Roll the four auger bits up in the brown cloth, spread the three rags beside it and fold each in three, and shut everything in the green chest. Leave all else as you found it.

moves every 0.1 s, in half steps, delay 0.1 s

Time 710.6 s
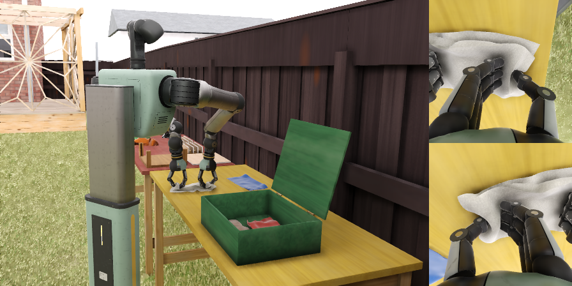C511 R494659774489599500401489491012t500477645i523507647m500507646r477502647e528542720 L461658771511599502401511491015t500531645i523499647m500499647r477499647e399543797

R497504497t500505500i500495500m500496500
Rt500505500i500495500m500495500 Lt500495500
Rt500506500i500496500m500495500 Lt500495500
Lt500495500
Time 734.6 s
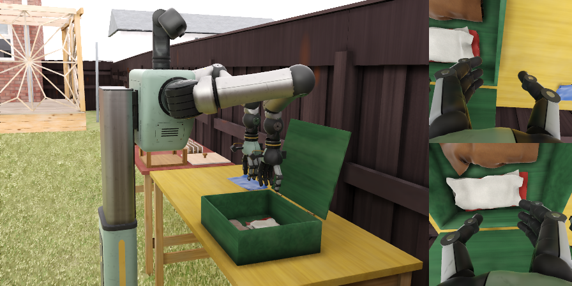C511 R561614632500600500463500593064t500458645i523540646m500540646r477540647e569512566 L544614673500600500463500593064t500542645i523460646m500460647r477460647e505510727

B506555504
R496498501 B507559505
B508563505
B508566505
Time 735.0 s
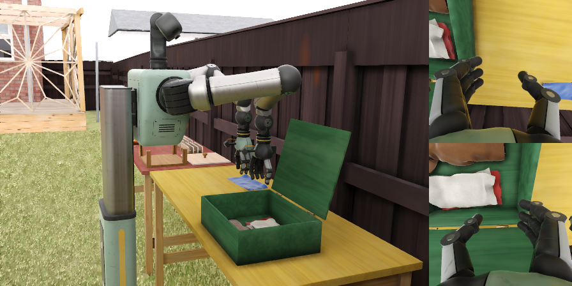C511 R554614658500600500462500592064t500458645i523540646m500540646r477540647e563512592 L537614699500600500462500592064t500542645i523460646m500460647r477460647e497510753

B508568506
B509571506
B509571505
B509573505
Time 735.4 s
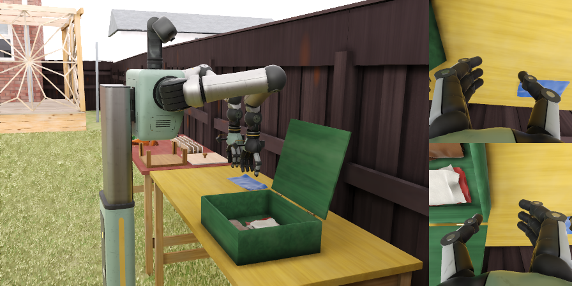C511 R545614690500600500460500592064t500458645i523540646m500540646r477540647e555512624 L528614731500600500460500592064t500542645i523460646m500460647r477460647e487510784

B508571506
B508570506
B508568505
B508564505
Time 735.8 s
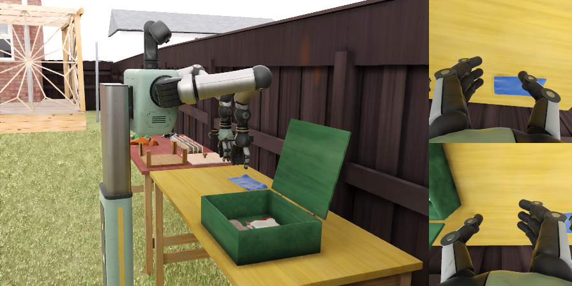C511 R536614721500600500459500591064t500458645i523540646m500540646r477540647e547512655 L517614762500600500459500591064t500542645i523460646m500460647r477460647e476510813

B507563505
B507557504
B507554504
B506549504
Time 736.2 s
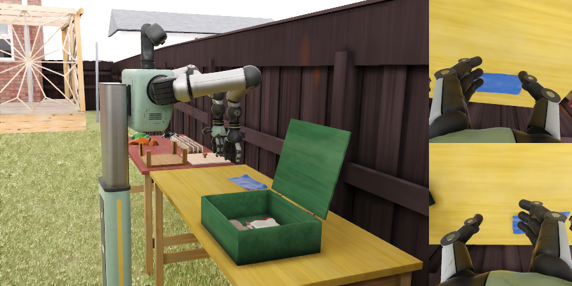C511 R528614747500600500458500591064t500458645i523540646m500540646r477540647e540512681 L509614788500600500458500591064t500542645i523460646m500460647r477460647e467510839

B505543504
B505537503
B504530502
B502523502
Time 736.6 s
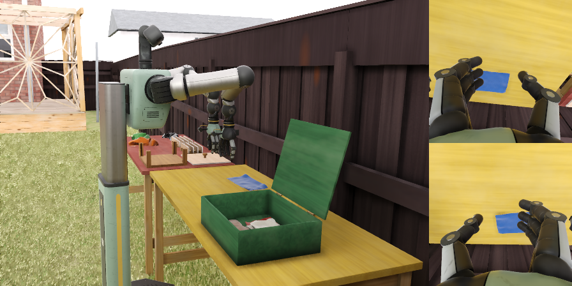C511 R522614764500600499457500590064t500458645i523540646m500540646r477540647e535512698 L503614805500600500457500590064t500542645i523460646m500460647r477460647e461510855

B502517502
B501509501
hold
hold
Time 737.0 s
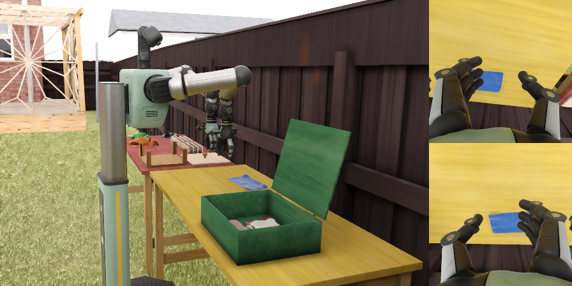C511 R521614769500600500456500590064t500458645i523540646m500540646r477540647e534512703 L501614809500600500457500590064t500542645i523460646m500460647r477460647e458510860

hold
hold
hold
hold
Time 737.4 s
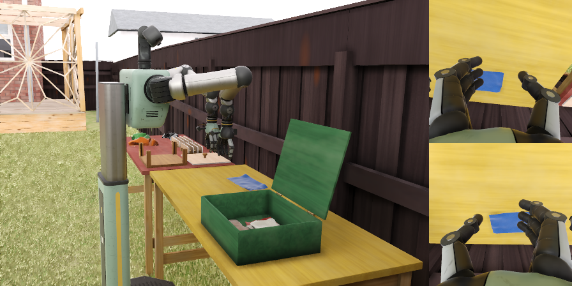C511 R521614768500600500456500590064t500458645i523540646m500540646r477540647e534512703 L502614809500600500457500590064t500542645i523460646m500460647r477460647e458510859

hold
hold
hold
R515510500 L514510505
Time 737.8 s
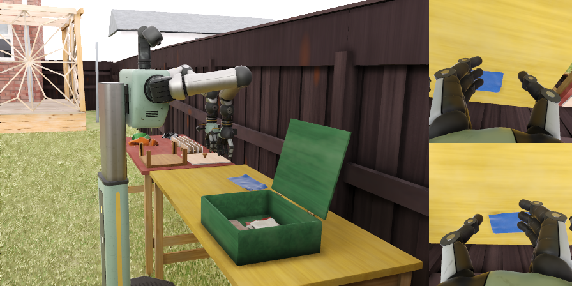C511 R521614768500600500456500590064t500458645i523540646m500540646r477540647e534512703 L501614809500600500457500590064t500542645i523460646m500460647r477460647e458510860

R530522505502502499500 L530520513500502500500
R537526507 L538526517498502499500
R539526506502502499500 L538526517498502499500
R535526507500504500500 L535524516499502498500
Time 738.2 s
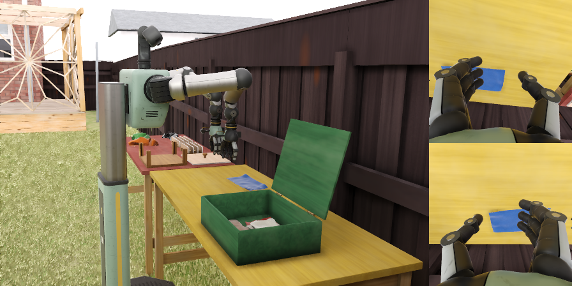C511 R529620770499600501458499591064t500458645i523540646m500540646r477540647e534516703 L509620812500600499458501591064t500542645i523460646m500460647r477460647e461514858

R535524505502504499500 L535522514499504498500
R535524505502502499500 L535524516
R535524505502502499500 L537524515499502498500
R535524507502502499500 L537524515498502499500
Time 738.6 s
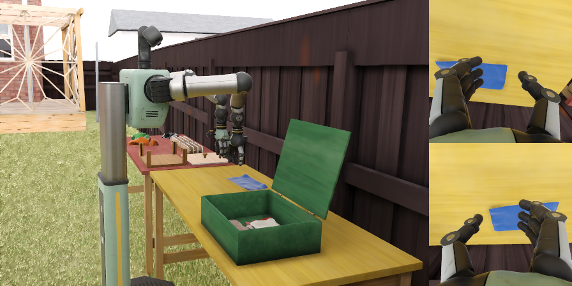C511 R537625772499600502460498591064t500458645i523540646m500540646r477540647e535520705 L518625815501600499460502592064t500542645i523460646m500460647r477460647e464518855

R536526505502502499500 L536524518498502499500e518516481
R536524505502502499500 L535524516499502498500
R535522507502502499500 L535524514499504498500
R533524506502504499500 L535524514
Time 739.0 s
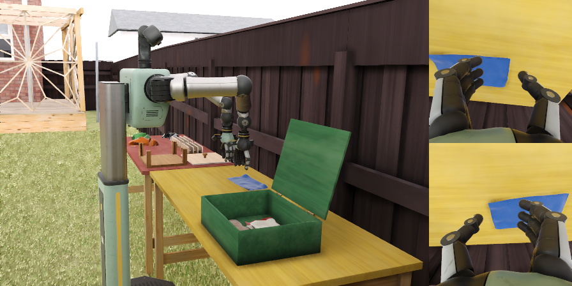C511 R545631773499600502461497592064t500458645i523540646m500540646r477540647e535524707 L526631819501600497462503592064t500542645i523460646m500460647r477460647e467522851

R535524505 L537524515499502498500
R535526505 L535526516498502499500
R533528508500502500500 L533526516
R529530509 L528530513499502498500
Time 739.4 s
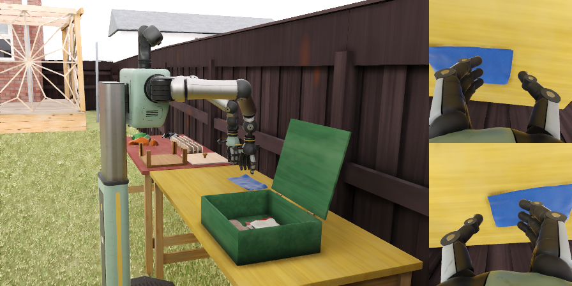C511 R553637775498600503463497593064t500458645i523540646m500540646r477540647e534528711 L534637822501600496463504593064t500542645i523460646m500460647r477460647e471527846

R525532510 L526532512
R523534510 L521534511
R521536509 L521536511
R521536511 L521536511
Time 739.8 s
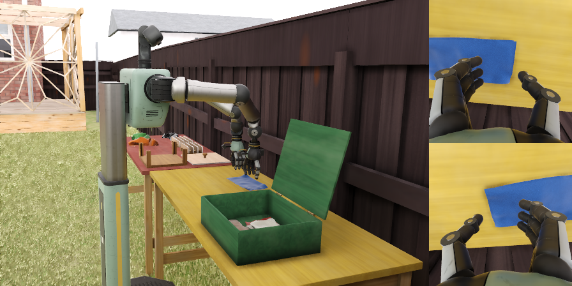C511 R559646777498600503463497593064t500458645i523540646m500540646r477540647e532534717 L541646825501600496464504593064t500542645i523460646m500460647r477460647e474534840

R520534511 L521534509
R512520505 L512520505
hold
hold
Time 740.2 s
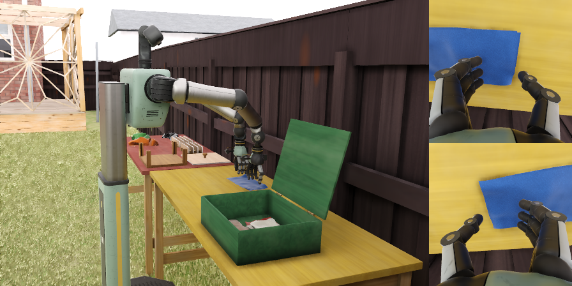C511 R562651779498600503463497593064t500458645i523540646m500540646r477540647e530538721 L543650826501600496464504593064t500542645i523460646m500460647r477460647e476539835

hold
hold
hold
L496498501
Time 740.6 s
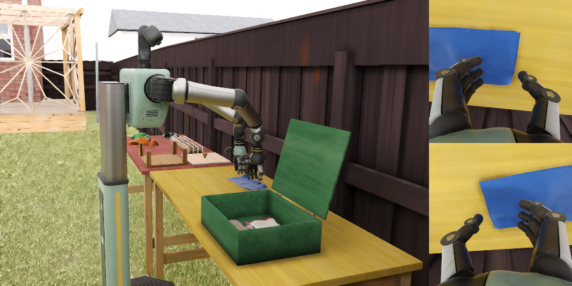C511 R562650779499600503463497593064t500458645i523540646m500540646r477540647e530538721 L543650826502600496464504593064t500542645i523460646m500460647r477460647e476539835

hold
L496498501
hold
hold
L496498499
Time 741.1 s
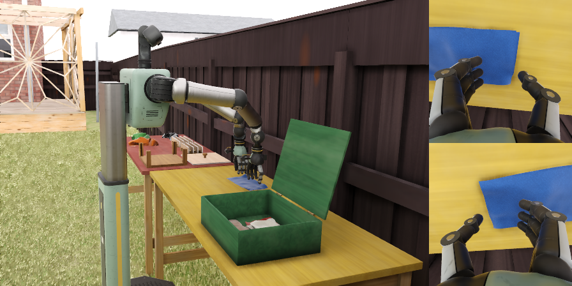C511 R562650779499600503463497593064t500458645i523540646m500540646r477540647e530538721 L543650827502600496464504593064t500542645i523460646m500460647r477460647e476539835

R498502499 L496502499
R498508499502500499500 L496508499500498500500
R498512499e497506511 L496512499
R499514498 L496512499
R498512501 L494512500
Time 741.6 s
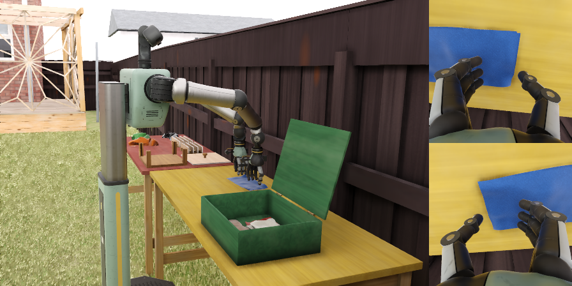C511 R562653778499600504463496593064t500458645i523540646m500540646r477540647e530539722 L543652827502600496463504593064t500542645i523460646m500460647r477460647e476541835

R498512499500498500500 L494512502
R498514499 L496514501
R498514499 L496514499
R498514499 L495514497
